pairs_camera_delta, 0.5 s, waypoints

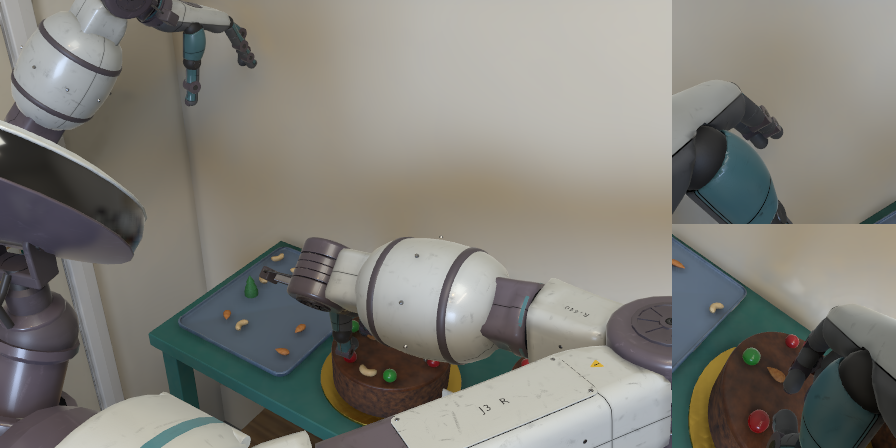R 40 193 1169, 5 84 55, 55 -48 68, 9, tips 24 37 133, 26 79 136, 8 54 93. L -210 -265 1292, 14 74 66, -63 58 -52, 119, tips 22 14 152, 30 -130 154, 6 -130 154. Camera 1726, -2 -86 -52

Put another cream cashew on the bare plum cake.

R: position x=-58 y=-68 z=+163 rotation rx=-0.4 ry=-19.2 rz=-11.1 grip=+1 thumb thumb_x=+0 thumb_y=+0 thumb_z=+0 index index_x=+0 index_y=+0 index_z=+0 middle middle_x=+0 middle_y=+0 middle_z=-1 | L: position x=+0 y=+0 z=+2 rotation rx=-0.1 ry=+0.0 rz=+0.0
